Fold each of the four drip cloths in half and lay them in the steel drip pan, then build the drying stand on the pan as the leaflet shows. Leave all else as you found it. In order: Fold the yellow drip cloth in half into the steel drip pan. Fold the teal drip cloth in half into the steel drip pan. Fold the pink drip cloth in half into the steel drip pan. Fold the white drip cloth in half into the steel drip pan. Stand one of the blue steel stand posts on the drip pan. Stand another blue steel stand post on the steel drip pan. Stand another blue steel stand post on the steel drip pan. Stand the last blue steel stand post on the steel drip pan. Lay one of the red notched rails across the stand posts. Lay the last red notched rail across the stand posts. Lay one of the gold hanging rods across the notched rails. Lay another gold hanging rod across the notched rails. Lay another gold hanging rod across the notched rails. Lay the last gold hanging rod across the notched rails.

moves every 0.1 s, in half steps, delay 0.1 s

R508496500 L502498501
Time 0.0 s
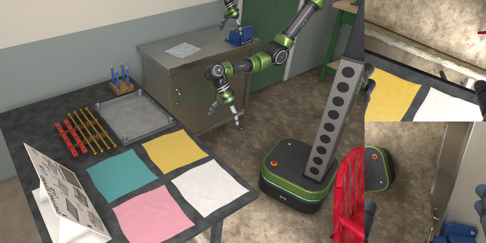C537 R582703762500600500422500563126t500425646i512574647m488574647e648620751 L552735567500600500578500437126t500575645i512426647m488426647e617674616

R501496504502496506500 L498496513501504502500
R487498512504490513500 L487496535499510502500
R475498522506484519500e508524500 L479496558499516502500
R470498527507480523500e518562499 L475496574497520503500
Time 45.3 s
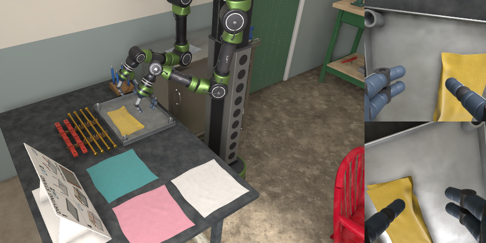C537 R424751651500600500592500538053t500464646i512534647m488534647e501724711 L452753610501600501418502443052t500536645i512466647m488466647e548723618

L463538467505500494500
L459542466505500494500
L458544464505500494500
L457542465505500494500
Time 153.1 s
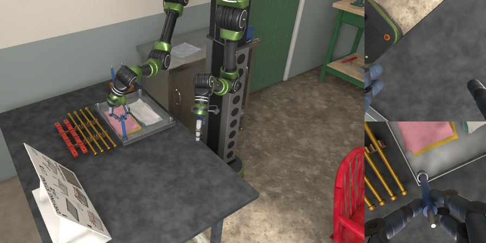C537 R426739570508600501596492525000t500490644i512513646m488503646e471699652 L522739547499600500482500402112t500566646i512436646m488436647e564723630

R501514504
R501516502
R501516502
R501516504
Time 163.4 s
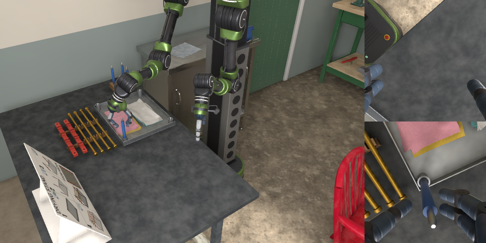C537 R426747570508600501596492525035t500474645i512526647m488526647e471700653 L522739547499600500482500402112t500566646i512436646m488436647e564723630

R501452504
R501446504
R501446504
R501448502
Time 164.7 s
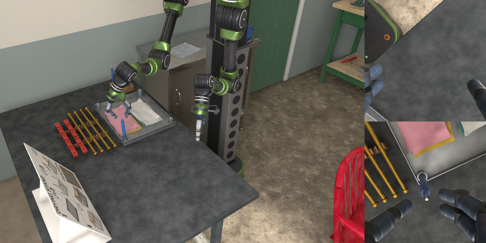C537 R426732572508600501596492525035t500474645i512526646m488526647e471700653 L522739547499600500482500402112t500566646i512436646m488436647e564723630

R497470553
R496478559500502500500
R494484566500508500500
R496492574500512500500
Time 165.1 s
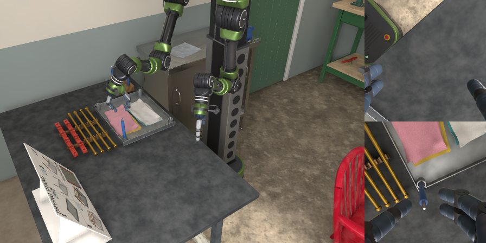C537 R425727582508600501597492524035t500474645i512526646m488526647e471704658 L522739547499600500482500402112t500566646i512436646m488436647e564723630

R496496580501516502500
R495498585501516502500
R492498590502518501500
R494496593502520501500
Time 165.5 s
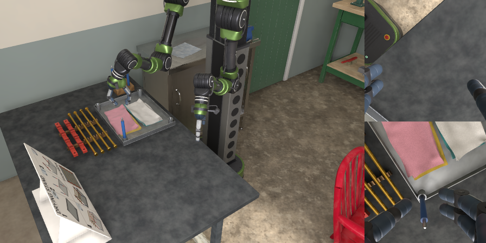C537 R424727593507600500598493516035t500474645i512526646m488526647e473710667 L522739547499600500482500402112t500566646i512436646m488436647e564723630

R493498600502520501500
R494498604502520501500
R493498606501520502500
R492496609501522502500
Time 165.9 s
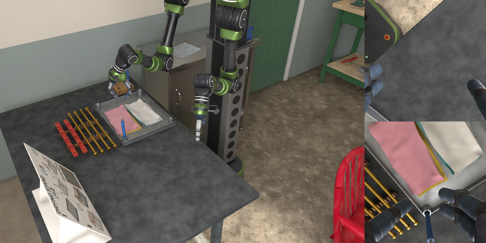C537 R423727609506600500600494505035t500474645i512526646m488526647e475715676 L522739547499600500482500402112t500566646i512436646m488436647e564723630

R493498612501522502500
R493498614502522501500
R494498616503522503500
R493498614503522503500
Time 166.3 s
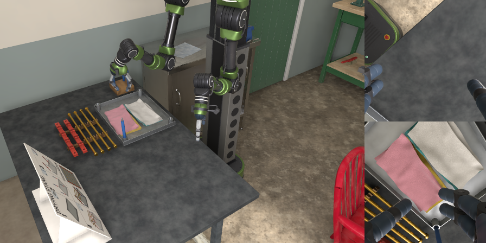C537 R421727627505600499600495492035t500474645i512526646m488526647e478719686 L522739548499600500482500402112t500566646i512436646m488436647e564723630

R492498617503524503500
R492500617502524501500
R492500617502522501500
R493500614501522502500
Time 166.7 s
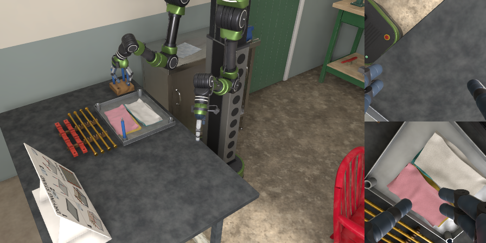C537 R420726646503600499598497479035t500474645i512526646m488526647e482722696 L522739548499600500482500402112t500566646i512436646m488436647e564723630

R493498612501522502500
R494498610501522504500
R493498606503520503500
R494498604503520503500
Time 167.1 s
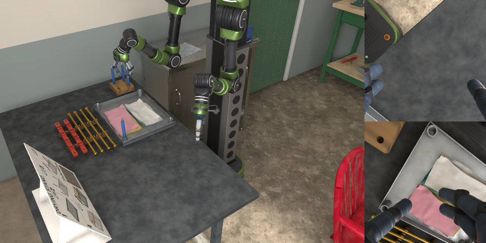C537 R418726667502600499594498466035t500474645i512526646m488526647e486723704 L522739548499600500482500402112t500566646i512436646m488436647e564723630

R495500599502518501500
R494500595502518501500
R495500591502516501500
R496500587502516501500
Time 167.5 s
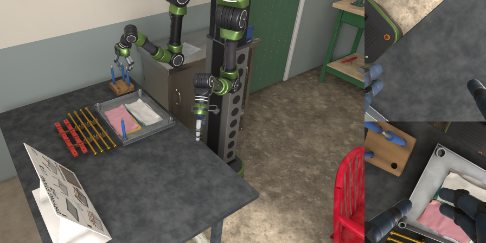C537 R417726681501600499591499457035t500474645i512526646m488526647e491724708 L522739548499600500482500402112t500566646i512436646m488436647e564723630

R496502580501512502500
R496504574501508502500
R497506568
R497506561502504501500
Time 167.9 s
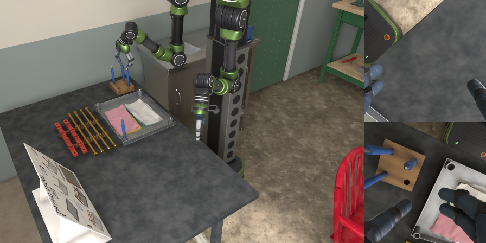C537 R416727695500600499587499452035t500474645i512526646m488526647e494724711 L522739548499600500482500402112t500566646i512436646m488436647e564723630

R499508554502504499500
R499506546
R501504531500502500500
hold
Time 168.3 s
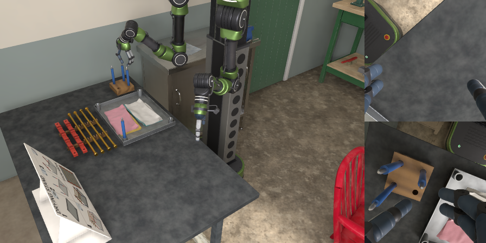C537 R415728703501600500587499450035t500474645i512526646m488526647e497724711 L521739548499600500482500402112t500566646i512436646m488436647e564723630

R502500506
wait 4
R502500499
hold
hold
hold
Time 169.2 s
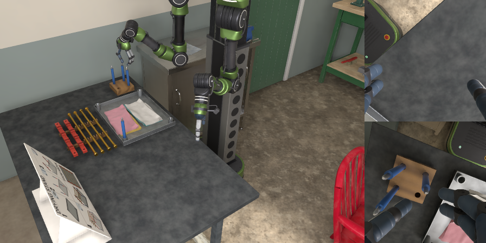C537 R415728703500600500586500450035t500474645i512526646m488526647e497724712 L521739548499600500482500402112t500566646i512436646m488436647e564723630

R501506502
R501516502
R501526504
R501532504
R501536504
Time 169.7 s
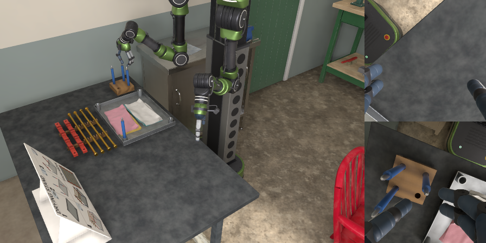C537 R415732704501600500586499450035t500474645i512526646m488526647e499724712 L521739548499600500482500402112t500566646i512436646m488436647e564723630

R501538502501500502500
R501542502
R502542501
R502540501
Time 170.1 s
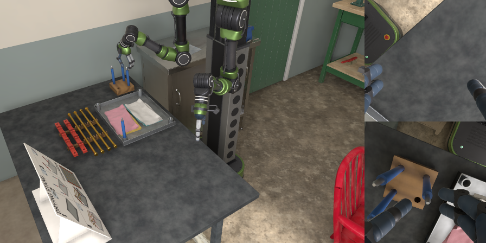C537 R414738704500600500586500450035t500474645i512526646m488526647e503724713 L521739548499600500482500402112t500566646i512436646m488436647e564723630

R502538501
R501532502
R501528502
R501518502
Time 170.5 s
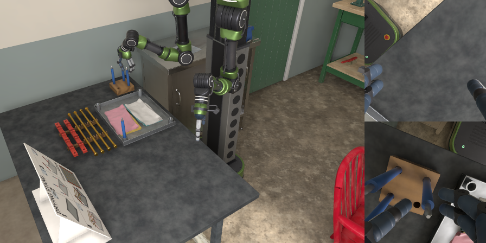C537 R414744704500600500587500450035t500474645i512526646m488526647e506723714 L522739548499600500482500402112t500566646i512436646m488436647e564723630

hold
R502502499
hold
Rt500503500i500496500m500496500
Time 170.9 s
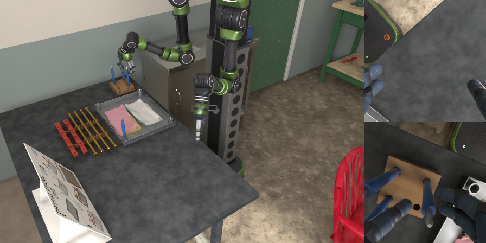C537 R414746704500600500586500450035t500474645i512526646m488526647e507723714 L522739548499600500482500402112t500566646i512436646m488436647e564723630

Rt500504500i500495500m500495500
Rm500495500
Rt500504500i500495500m500495500
Rt500504500i500495500m500495500
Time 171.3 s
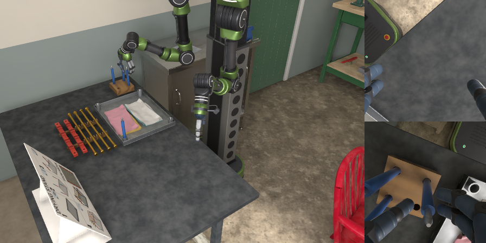C537 R415746704500600500586500450026t500478645i512521646m488521647e507723714 L522739548499600500482500402112t500566646i512436646m488436647e564723630

Rt500504500m500495500
Rt500504500i500495500m500495500
Rt500504500i500495500m500495500
Rt500504500m500495500
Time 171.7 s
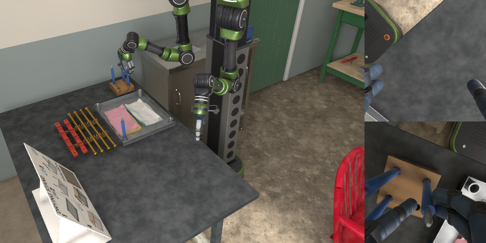C537 R415746704500600500586500450017t500482645i512516646m488516647e507723714 L522739548499600500482500402112t500566646i512436646m488436647e564723630

Rt500504500i500495500m500495500
Rt500504500i500495500m500495500
Rt500504500i500495500m500495500
Rt500499500i500501500m500495500
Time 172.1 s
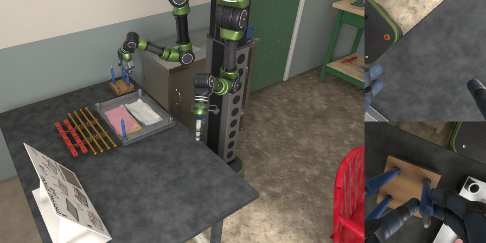C537 R415746704500600500586500450009t500486645i512512647m488511647e507723714 L522739548499600500482500402112t500566646i512436646m488436647e564723630

Rt500502499i500498499m500498499
Rt500508497i500493497m500495497
Rt500512495i500491496m500494496
Ri500491497
Rt500509496m500494498
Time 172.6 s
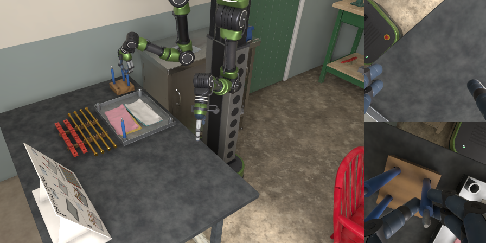C537 R414746704500600500586500450005t500488645i512511646m488508646e507723714 L521739548499600500482500402112t500566646i512436646m488436647e564723630

hold
Ri500491496
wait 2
R501488502
R502478501
R502470501
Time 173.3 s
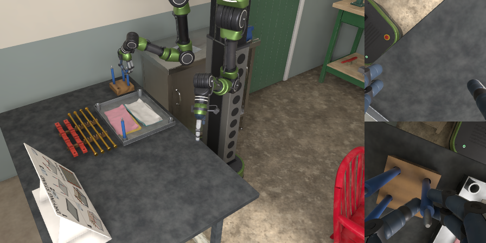C537 R414745704500600500587500450005t500488644i512511646m488508646e507723714 L521738548499600500482500402112t500566646i512436646m488436647e564723630

R502468501
R502466501i500490496
R501466502t500510496i500489496m500493497
R501466502t500512495i500488495m500492497
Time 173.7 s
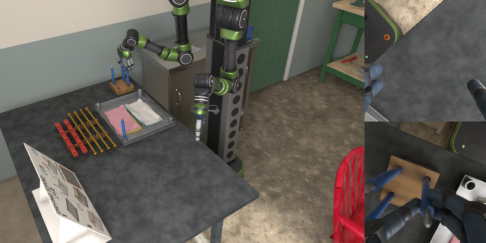C537 R415740704500600500587500450005t500488644i512511646m488508646e504724713 L521739548499600500482500402112t500566646i512436646m488436647e564723630

R502466499i500487495
R509466493
R513464486
R519464478
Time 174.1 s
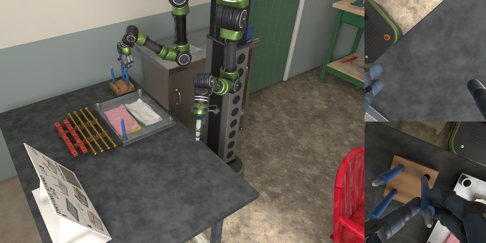C537 R415735703500600500586500450004t500488644i512511646m488507646e502724713 L521739548499600500482500402112t500566646i512436646m488436647e564723630

R523464471
R529474465500496500500
R532484460500490500500
R537492456499484498500
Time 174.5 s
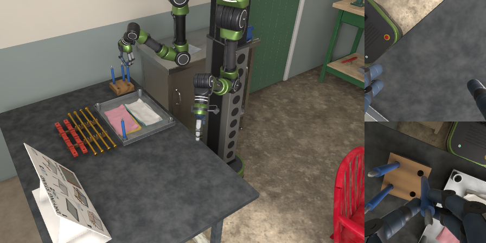C537 R419730697499600501587501451004t500488644i512511647m488507646e501724713 L521739548499600500482500402112t500566646i512436646m488436647e564723630

R540496451499480498500
R544498444498478499500
R547498439498476501500
R550498436498474501500
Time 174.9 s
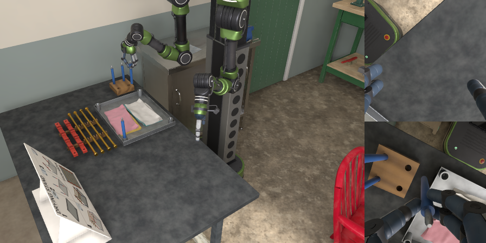C537 R425729690500600500592500461004t500488644i512511647m488507646e504724716 L521739548499600500482500402112t500566646i512436646m488436647e564723630

R553498433500474500500
R556498428499472498500
R559500425499472498500
R560500420498470499500
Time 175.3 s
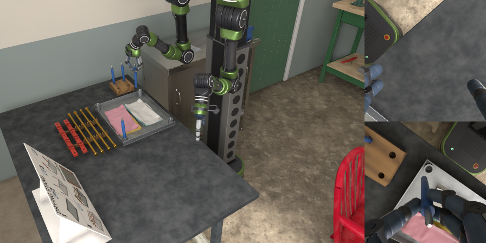C537 R433729678500600501597501475004t500488644i512511647m488507646e504723719 L522739548499600500482500402112t500566646i512436646m488436647e564723630

R564500419498472501500
R565498415498470499500
R565498415499470498500
R566498412499470498500
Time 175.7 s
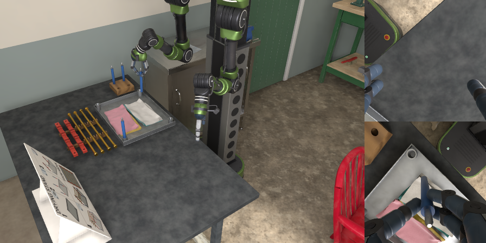C537 R444729665499600501600501491004t500488644i512511647m488507646e501723720 L522739548499600500482500402112t500566646i512436646m488436647e564723630

R566500412499470498500
R566498412498470499500
R567498414498470499500
R565498415498470499500
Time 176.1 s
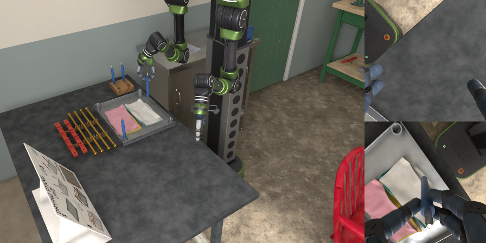C537 R454729650500600501600500508004t500488644i512511647m488507646e497724716 L522739548499600500482500402112t500566646i512436646m488436647e564723630

R565500415499470498500
R562498418499470498500
R560498420499472498500
R558498425498472499500
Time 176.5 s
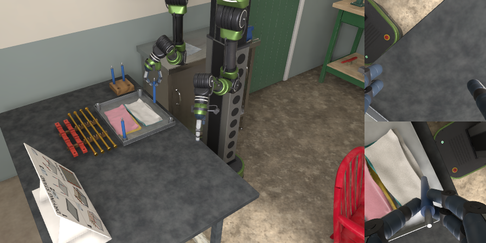C537 R466729634500600501596500527004t500488644i512511647m488507646e495724708 L522739547499600500482500402112t500566646i512436646m488436647e564723630

R556498428498474501500
R552498433498476501500
R549498438500478500500
R546502443499484498500
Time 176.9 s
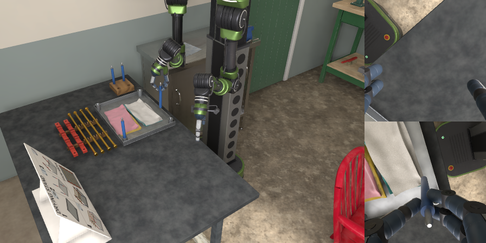C537 R474729624499600501592500539004t500488644i512511647m488507646e495723700 L522739547499600500482500402112t500566646i512436646m488436647e564723630

R543504446499488498500
R538510452
R533512457
R529514465
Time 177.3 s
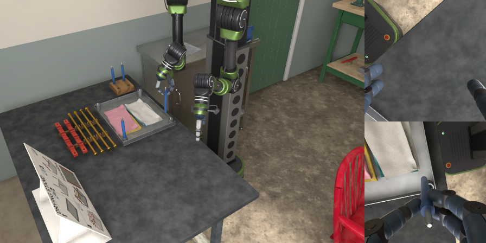C537 R481731615500600501589500545004t500488644i512511647m488507646e496722694 L522739547499600500482500402112t500566646i512436646m488436647e564723630

R525512470
R517508480i500486494
R510504491
hold
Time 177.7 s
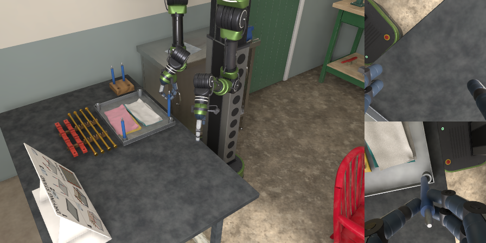C537 R484733610500600501589500545004t500488644i512511646m488507646e497722691 L522739547499600500482500402112t500566646i512436646m488436647e564723630

hold
R501498502498500501500
hold
R501498502
hold
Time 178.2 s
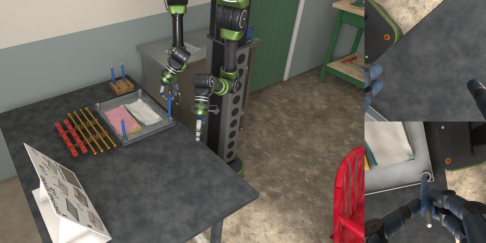C537 R485733609500600500589500545004t500488644i512511646m488507646e497722691 L522739547499600500482500402112t500566646i512436646m488436647e564723630

hold
hold
R499498504
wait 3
R501502502501500498500
R501506502
